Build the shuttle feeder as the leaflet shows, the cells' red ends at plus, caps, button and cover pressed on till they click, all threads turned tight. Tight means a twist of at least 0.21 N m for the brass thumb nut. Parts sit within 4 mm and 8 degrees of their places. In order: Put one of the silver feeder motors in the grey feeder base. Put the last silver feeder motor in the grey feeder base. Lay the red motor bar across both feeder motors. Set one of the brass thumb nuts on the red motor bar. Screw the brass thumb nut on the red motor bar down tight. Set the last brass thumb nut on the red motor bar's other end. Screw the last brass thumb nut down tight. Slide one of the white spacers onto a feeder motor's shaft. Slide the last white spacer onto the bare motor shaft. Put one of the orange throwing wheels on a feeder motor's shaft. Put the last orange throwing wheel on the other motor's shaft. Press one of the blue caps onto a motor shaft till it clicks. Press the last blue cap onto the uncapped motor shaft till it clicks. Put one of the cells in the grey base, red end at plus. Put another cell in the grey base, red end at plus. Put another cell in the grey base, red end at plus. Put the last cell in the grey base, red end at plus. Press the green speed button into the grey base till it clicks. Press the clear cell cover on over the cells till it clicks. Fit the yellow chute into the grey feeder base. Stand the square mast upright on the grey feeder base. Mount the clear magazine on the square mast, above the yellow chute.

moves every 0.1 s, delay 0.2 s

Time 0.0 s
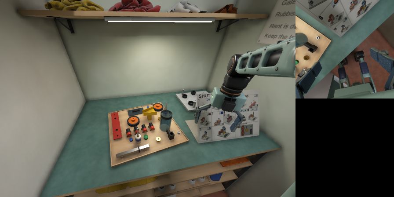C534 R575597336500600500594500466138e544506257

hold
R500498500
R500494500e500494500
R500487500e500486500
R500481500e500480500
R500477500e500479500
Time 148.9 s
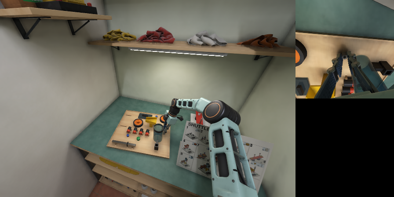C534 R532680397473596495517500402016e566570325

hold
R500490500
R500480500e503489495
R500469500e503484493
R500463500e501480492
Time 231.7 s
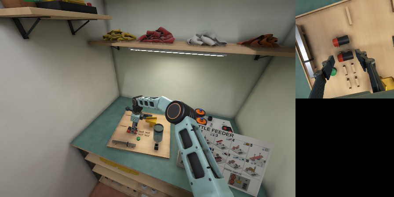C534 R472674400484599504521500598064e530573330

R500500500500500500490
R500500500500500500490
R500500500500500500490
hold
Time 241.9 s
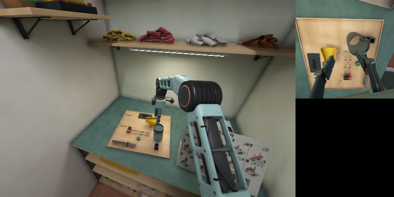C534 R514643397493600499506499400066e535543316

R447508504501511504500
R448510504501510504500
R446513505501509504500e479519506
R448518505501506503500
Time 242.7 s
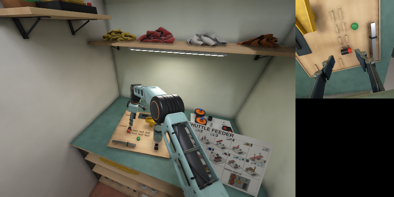C534 R468655401484599503480500402066e514558321

R494520501
R499509501
R500503500500501500500
hold
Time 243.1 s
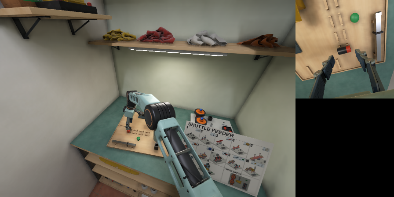C534 R462665402484599503480500402066e509568323

hold
R500506500
R500513500
R500518500
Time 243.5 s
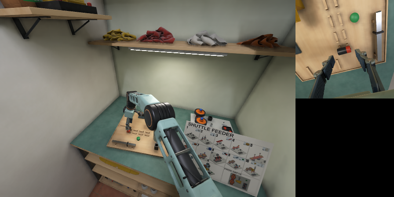C534 R462666402484599503480500402066e508569324

R500517501
R500513500
R500508500
R500503500
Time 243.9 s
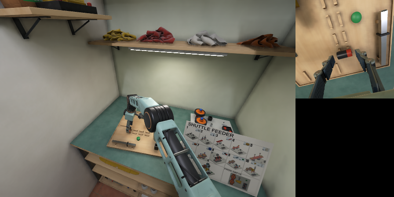C534 R462673402484599503480500402066e508572324

hold
R500500500500500500460
R500500500500500500460
R500500500500500500460
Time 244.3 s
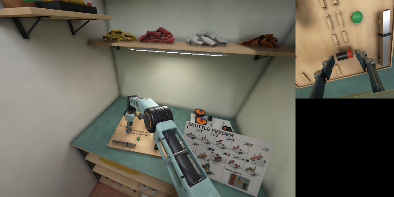C534 R462674402484599503480500402066e508574325

R500500500500500500460
R500500500500500500490
R500500500500500500490
R500500500500500500490
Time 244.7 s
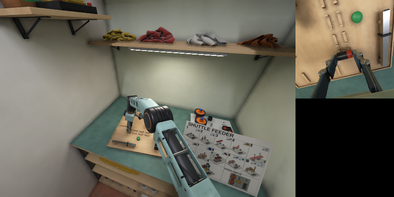C534 R462674402484599503480500402049e508574325

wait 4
R500491500
R501481500
R504467500
R509459499
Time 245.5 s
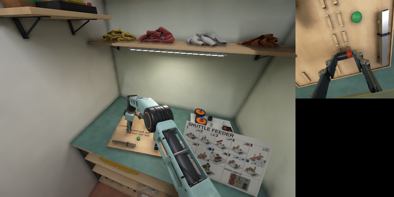C534 R462672402484599503480500402049e508573324

R518455498499498500500
R527457496499496499500
R536462496499494499500
R542468495499492498500
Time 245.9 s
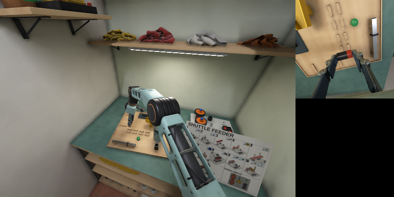C534 R467656401484599503481500402049e511561322

R546476495499491498500
R550480494499490497500
R552484494500489497500
R551487494500489497500e527484494
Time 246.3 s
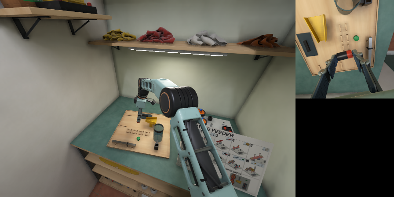C534 R487641399486599501494500400049e521549318

R552489494499488496500
R553491494499487496500
R553493494500487497500
R553494494501487497500
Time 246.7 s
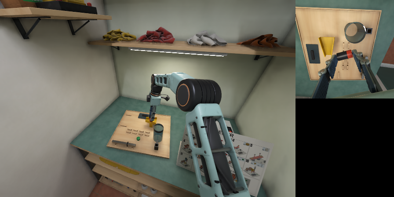C534 R510636396491600499512500401049e533541315

R553495494501487497500
R553496494501487496500
R553497494501486496500
R554497494501486496500
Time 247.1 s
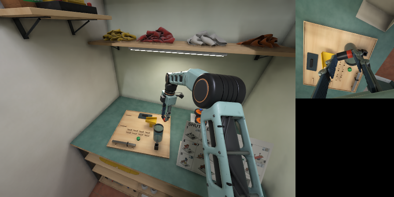C534 R533633393495600499531500405049e543536311

R553498494501486496500
R554499494501486497500
R554499495502486497500
R554500494502486497500
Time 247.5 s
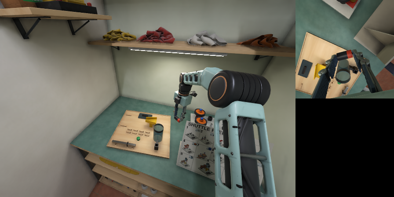C534 R556633390500600500551500414049e551533308

R553501494502486497500e525499491
R554501495502486497500
R553502494502487497500
R552503494503487497500
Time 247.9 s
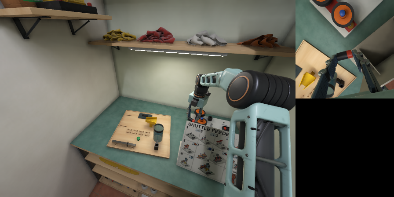C534 R580633387504600503569500427049e562533304

R553504494503487498500
R553504494503488498500
R554506494502488498500
R552507495502489498500
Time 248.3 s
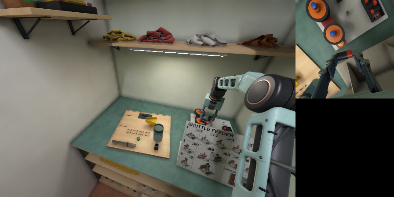C534 R600634385506600508580500440049e572534301

R552509494503490498500
R553511494503490498500
R550514495502491499500
R549518495502492499500
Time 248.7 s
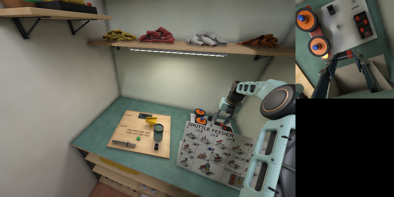C534 R627638382506599513590500457049e584540298

R546524495502495499500
R542529495501497499500
R532535497
R522538498
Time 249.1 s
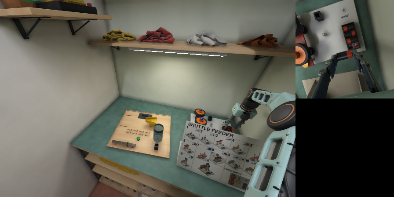C534 R648647379505599515594500467049e596552298

R511530499
R503519500
R500509500
hold
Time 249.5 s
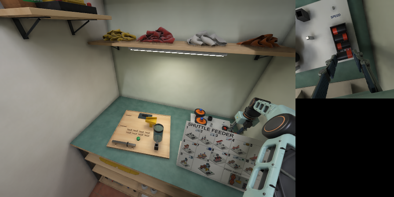C534 R656661378506599516594500467049e602565300

hold
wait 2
R499505500
R498510500
R499510500
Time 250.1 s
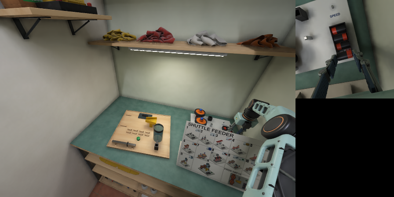C534 R656663378506599516594499467049e602566300

R501505501
R501503500
R500503500
R500502500
